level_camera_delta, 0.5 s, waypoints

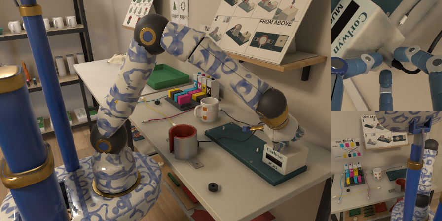R 352 437 675, 47 72 50, 52 -69 50, 21, tips 0 -15 144, 20 7 146, -18 8 146. Base. Camera 561, -2 43 90, 100 6 0

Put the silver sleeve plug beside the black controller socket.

R499497499500500500502t500499500i501502500m500500500
